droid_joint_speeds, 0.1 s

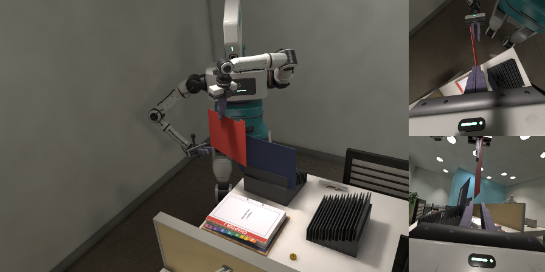R joints 0 58 -78 103 49 77 -27, 303 -161 902, 73 53 43, 59 -81 0, 20. L joints 127 4 -99 75 -46 87 -72, 403 -69 1157, -7 -15 -99, -63 77 -7, 0. Torso joints 369. Base. Camera 1846 84 1891, -86 -14 -50, -11 99 -11

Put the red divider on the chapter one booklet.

[0.00, 0.01, 0.00, 0.01, 0.00, 0.00, 0.00, 0.84, -0.46, -0.11, -0.15, -0.12, -0.14, -0.14, -0.22, 1.00, -0.004, 0.000, 0.000, 0.00]
